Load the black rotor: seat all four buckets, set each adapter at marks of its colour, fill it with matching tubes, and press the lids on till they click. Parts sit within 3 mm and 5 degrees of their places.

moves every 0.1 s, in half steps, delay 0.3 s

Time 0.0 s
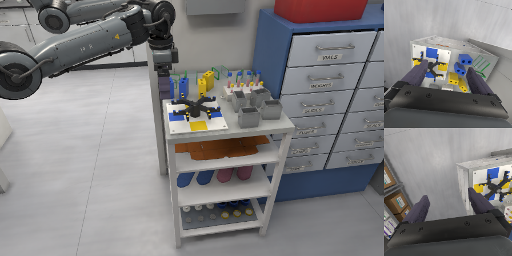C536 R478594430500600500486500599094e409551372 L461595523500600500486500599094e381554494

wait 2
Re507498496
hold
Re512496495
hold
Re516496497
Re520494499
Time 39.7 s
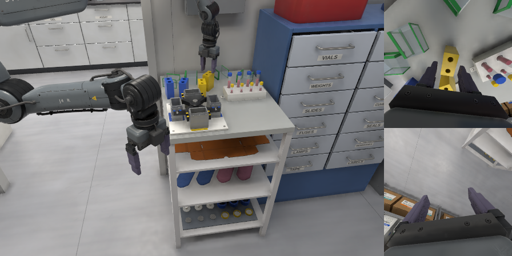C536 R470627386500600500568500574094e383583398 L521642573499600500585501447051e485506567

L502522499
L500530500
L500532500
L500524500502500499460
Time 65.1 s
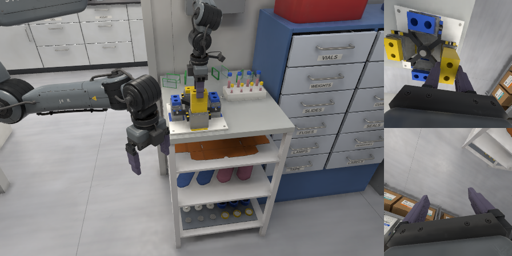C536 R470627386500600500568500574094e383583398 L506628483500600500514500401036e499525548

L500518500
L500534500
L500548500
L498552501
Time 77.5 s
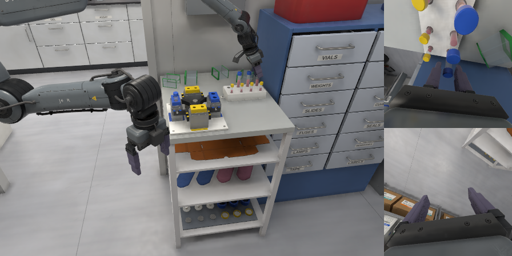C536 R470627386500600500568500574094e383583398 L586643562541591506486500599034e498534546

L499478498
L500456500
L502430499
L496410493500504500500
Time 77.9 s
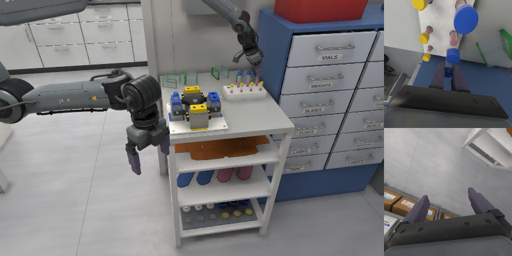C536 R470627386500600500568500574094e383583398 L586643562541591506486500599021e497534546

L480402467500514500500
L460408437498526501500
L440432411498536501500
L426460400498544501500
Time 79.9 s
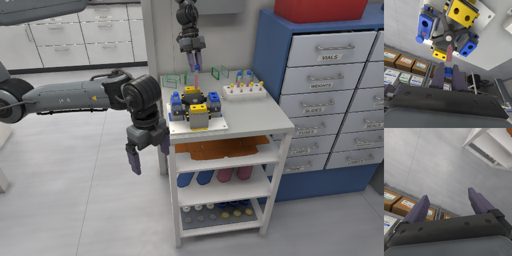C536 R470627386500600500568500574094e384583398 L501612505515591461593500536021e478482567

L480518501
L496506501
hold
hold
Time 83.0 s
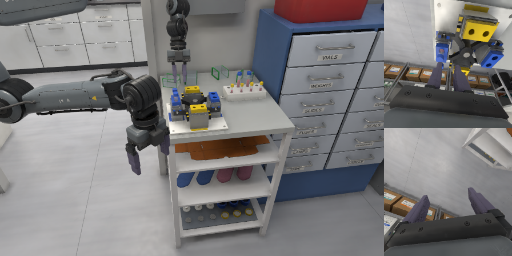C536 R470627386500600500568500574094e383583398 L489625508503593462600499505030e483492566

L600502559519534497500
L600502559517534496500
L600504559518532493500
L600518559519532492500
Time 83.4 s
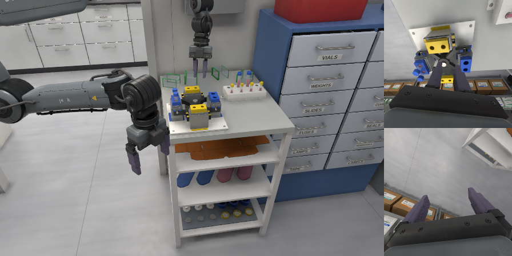C536 R470627386500600500568500574094e383583398 L511626521495597476598500480030e485493565

L598534556519532492500
L587558547515530493500
L569572538512524492500
L541566523508514494500
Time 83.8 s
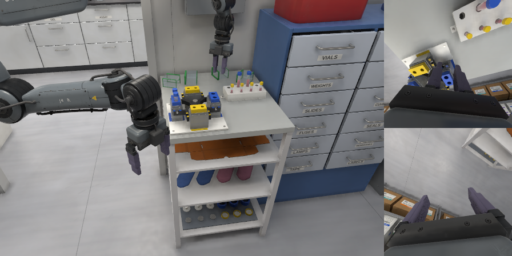C536 R470627386500600500568500574094e383583398 L534627535495599491590500456030e490503562

L516548510
L505526503503502497500
hold
hold
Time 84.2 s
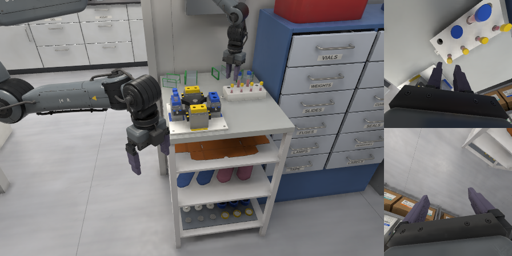C536 R470627386500600500568500574094e383583398 L548640543498600499581501441030e495521555

hold
L500518500
L500534500
L499540498
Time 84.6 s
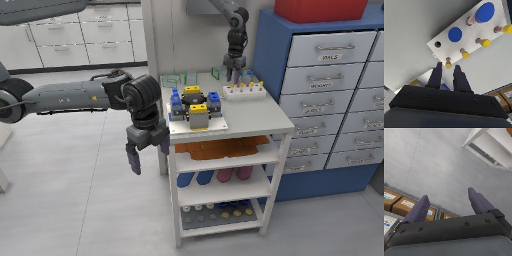C536 R470627386500600500568500574094e383583398 L549644543499600500580501440030e495524554

L500534500500500500470
L500520500
hold
hold
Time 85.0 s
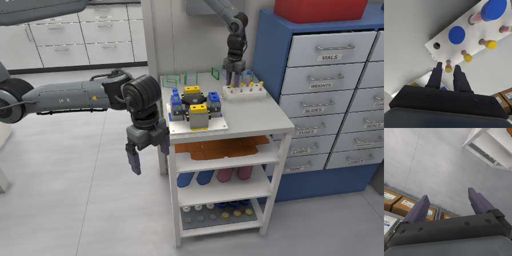C536 R470627386500600500568500574094e383583398 L549650543499600500580501440030e495529552

L500500500
hold
L500498500
L500482500
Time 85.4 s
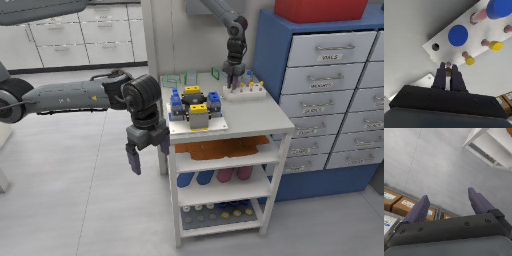C536 R470627386500600500568500574094e383583398 L549652543499600500580501440015e495531550

L500462500
L501438502
L499420498
L481412493498508501500
L459414485498518501500
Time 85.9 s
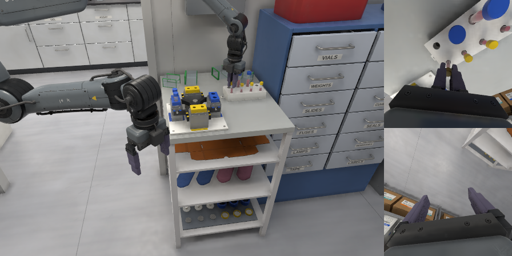C536 R470627386500600500568500574094e383583398 L549648543500600501580501440015e495528552

L430426476498530501500
L405440465498540501500e468410527
L392466463498544501500
L391490461498546501500
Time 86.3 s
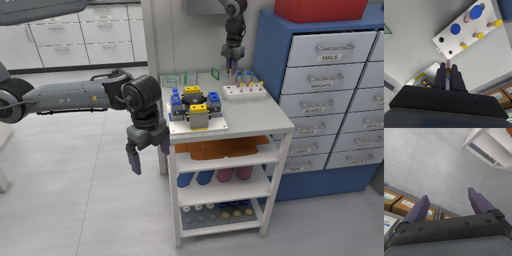C536 R470627386500600500568500574094e383583398 L545629542500600500576500435015e492510560

L391500461498546501500
L394500462500544500500
L399500465500542500500
L412504470498538501500
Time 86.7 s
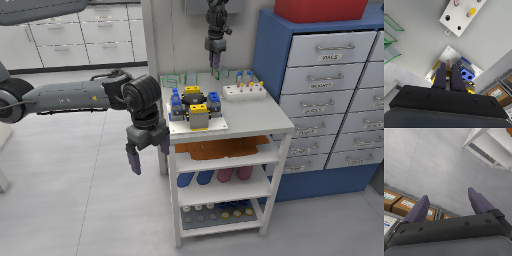C536 R470627386500600500568500574094e383583398 L522621534500600500551500414015e486493564

L441514480498526501500
L468522488500514500500
L488518495
hold
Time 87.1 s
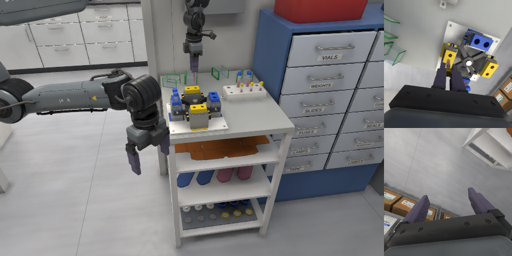C536 R470627386500600500568500574094e384583398 L500621526500600500521500402015e485489564

L501500502
hold
hold
L501508502
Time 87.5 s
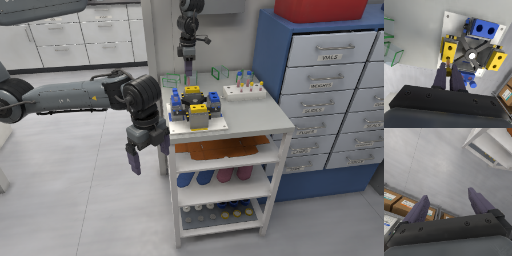C536 R470627386500600500568500574094e384583398 L496625524500600500515500401015e486492564

L501516502501500502500
L500520500
L500524500
L501536502
L500546500500500500513
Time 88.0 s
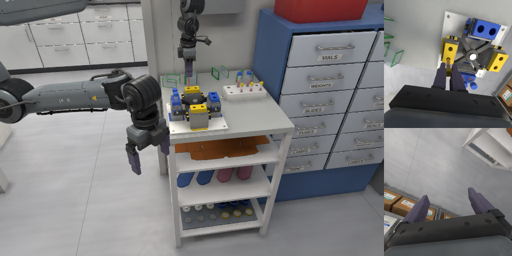C536 R470627386500600500568500574094e383583398 L496626525499600501515501401015e486493564

L500540500
L500526500
L500512500
hold
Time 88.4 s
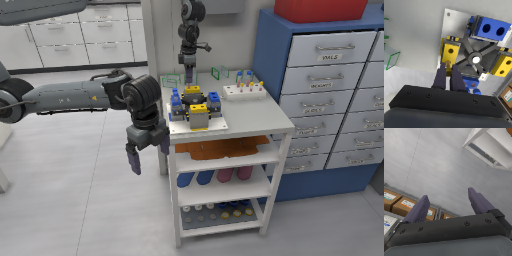C536 R470627386500600500568500574094e383583398 L496634525499600501515501401015e489500563

hold
hold
hold
L500482500
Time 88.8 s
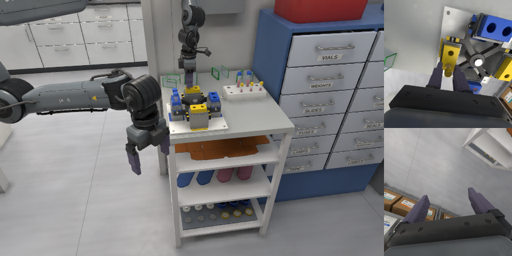C536 R470627386500600500568500574094e383583398 L496638525499600501515501401028e489503562

L500462500
L501448502
L504444502500500500503
L520466504
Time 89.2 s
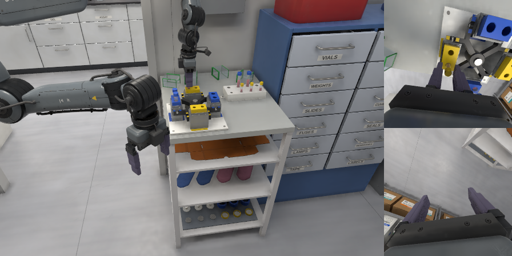C536 R470627386500600500568500574094e384583398 L496636524499600501515501401028e489502563

L540494510
L569512520
L594518530
L606520536
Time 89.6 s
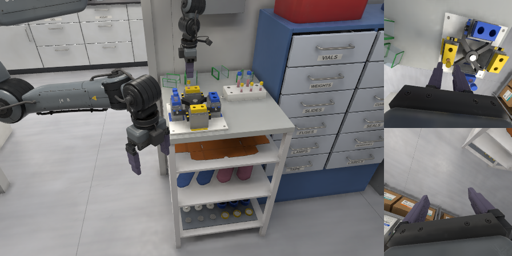C536 R470627386500600500568500574094e383583398 L498626525499600501515501401028e487493564

L608522534
L609522533
L609522533
L608522534499500498500
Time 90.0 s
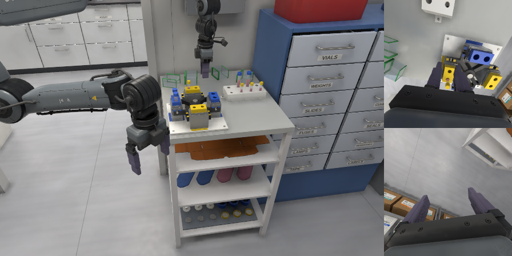C536 R470627386500600500568500574094e383583398 L517629531499600501515501401031e489498563

L608522534
L601524532
L587528528e532578439
L560534518
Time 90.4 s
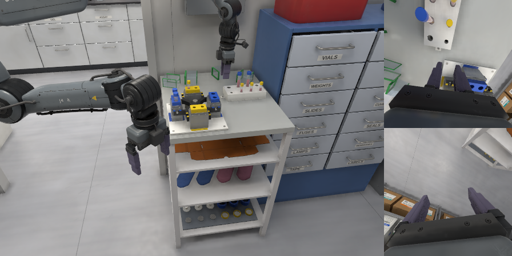C536 R470627386500600500568500574094e383583398 L541634539499600500515500401031e493512559

L536534509
L514526507
hold
hold
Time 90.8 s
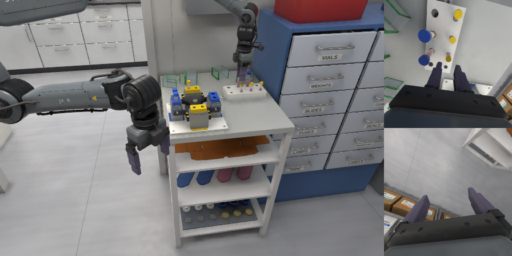C536 R470627386500600500568500574094e383583398 L560641544499600499515499401031e499530547

hold
L500516500
L500532500
L500538497
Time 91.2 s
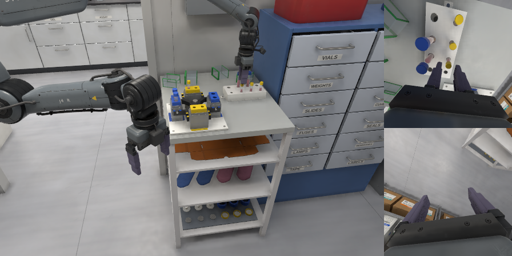C536 R470627386500600500568500574094e383583398 L561644545499600500515500401031e500533543

L500536500500500500469
L500522500
hold
hold
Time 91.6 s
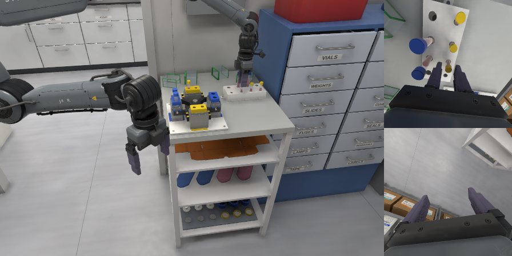C536 R470627386500600500568500574094e383583398 L561649545499600500515500401031e501538538

hold
hold
L500496500
L500482500
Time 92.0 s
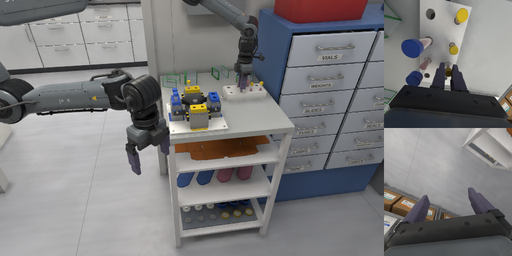C536 R470627386500600500568500574094e384583398 L561652545499600500515500401015e501541535

L500460500
L500434500
L497416500
L478410493
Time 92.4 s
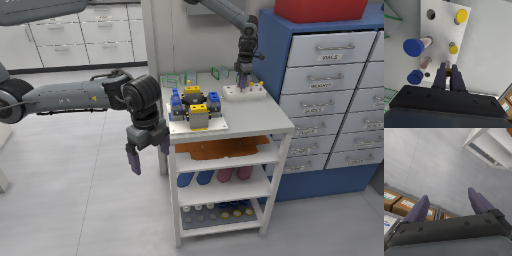C536 R470627386500600500568500574094e384583398 L561651545499600500515500401015e501539537

L455414484
L428430477
L407448468
L392470463
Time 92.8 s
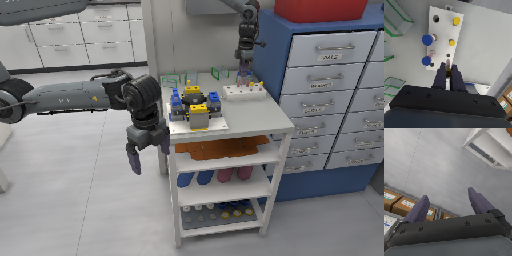C536 R470627386500600500568500574094e384583398 L560633544500600500515500401015e497524551

L387488463
L385500461
L387502460
L392500463
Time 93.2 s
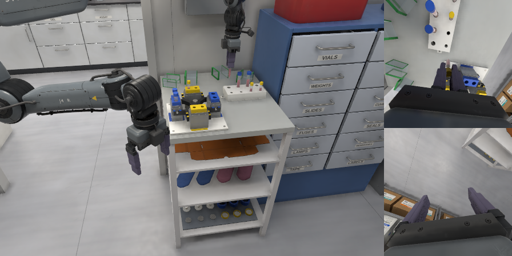C536 R470627386500600500568500574094e384583398 L541621538500600501514501401015e490503562

L399502468e487482506
L425512474e494500505
L457522484
L481520493
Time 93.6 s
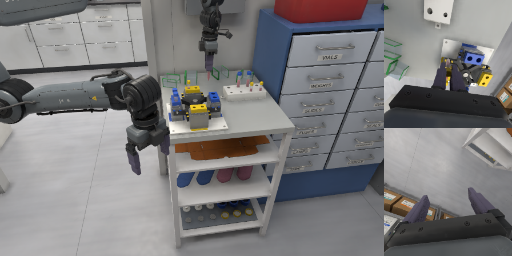C536 R470627386500600500568500574094e384583398 L516621529500600500515500401015e485493565

hold
hold
hold
L501508502
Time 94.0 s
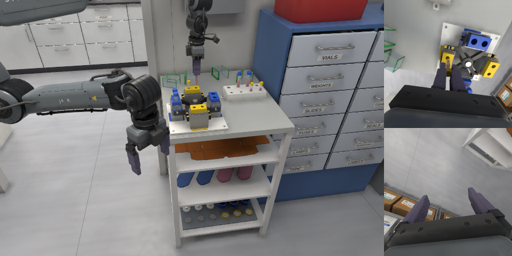C536 R470627386500600500568500574094e384583398 L504624525499600500515500401015e485494565

L501516502
L500520500
L500524500
L498536501
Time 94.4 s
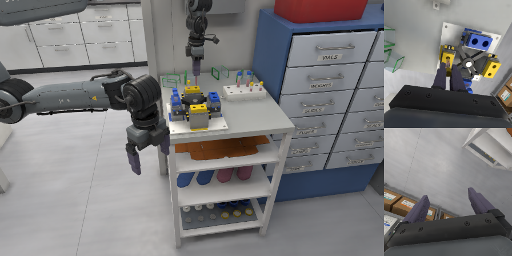C536 R470627386500600500568500574094e383583398 L504625526499600500515500401015e485495565

L498546501501500502513
L500542500
L500528500
L500512500
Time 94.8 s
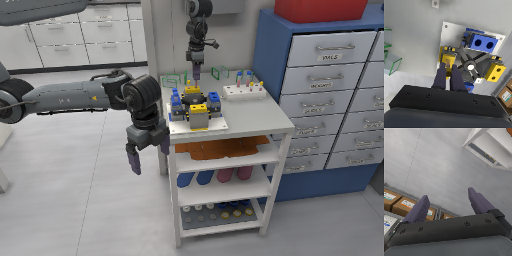C536 R470627386500600500568500574094e383583398 L504631526499600500515500401015e487499564

hold
hold
hold
hold
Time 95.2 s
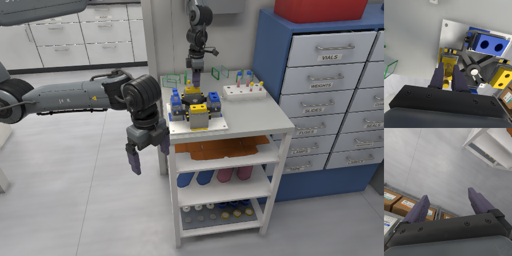C536 R470627386500600500568500574094e383583398 L504638526498600500515501401028e489505563

hold
L500486500
L500468500
L501446502
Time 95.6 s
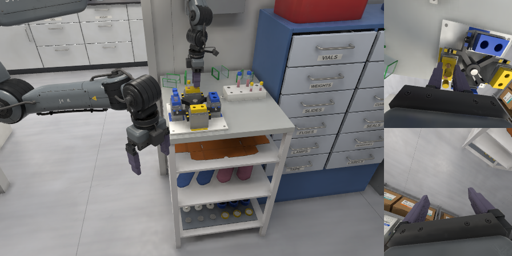C536 R470627386500600500568500574094e383583398 L504638526499600500515501401028e489505563

L500434500
L500444500
L502462499
L500482500
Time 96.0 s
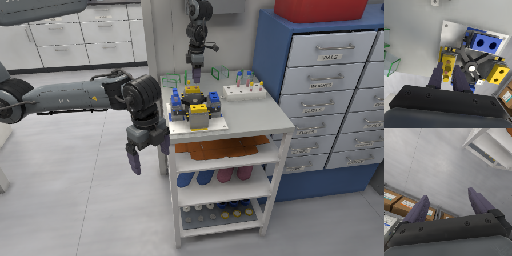C536 R470627386500600500568500574094e384583398 L504631526499600500515500401028e487499564

hold
hold
L500500500 B499500499
B495503489
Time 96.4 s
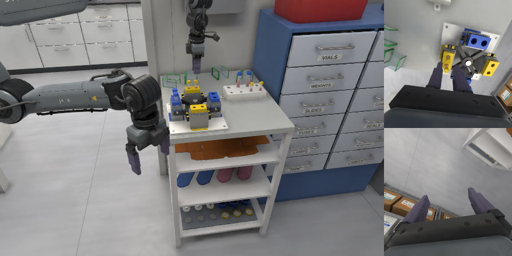C536 R470627386500600500568500574094e383583398 L504622526499600500515501401028e485492565

B488510472
B481515457
B478517451
B479516455
B487509469
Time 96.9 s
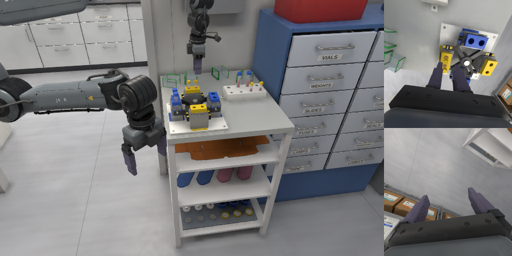C536 R466627385500600500571500571094e380583401 L506622523499600500511500401028e488492564

B497502487
hold
hold
hold
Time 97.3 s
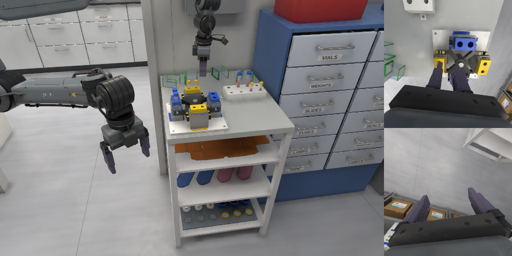C536 R454627387500600500579499561094e371583412 L512622518499600501498501400028e499492560

hold
hold
L516502507500498500503
L537504519
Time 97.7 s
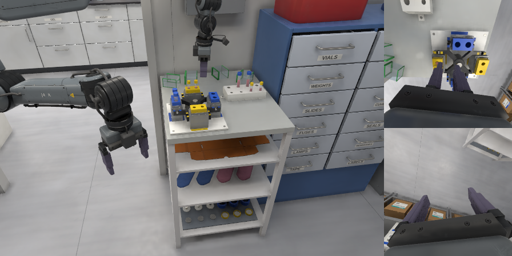C536 R454627385500600500579500561094e371583412 L512622517499600501497501400028e499492559

L566508531500496500500
L589510543500492500500
L598512548499492498500
L602512549499492498500
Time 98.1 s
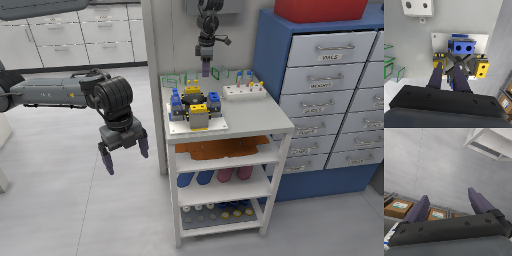C536 R454627385500600500579500561094e371583412 L516622519499600501498501400030e499492559

L604512551502492499500
L604512548502492499500
L602512549500492497500
L602512549500492497500
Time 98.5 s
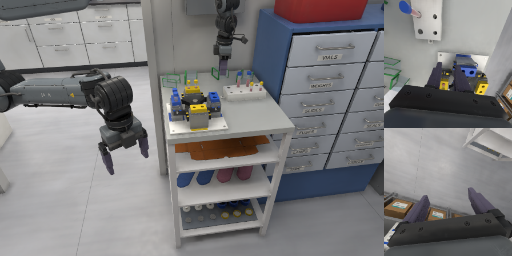C536 R454627385500600500579500561094e371583412 L537625529499600500504500400031e501496557

L593512544502494499500
L581512539502494499500
L559516529502494499500
L537524519
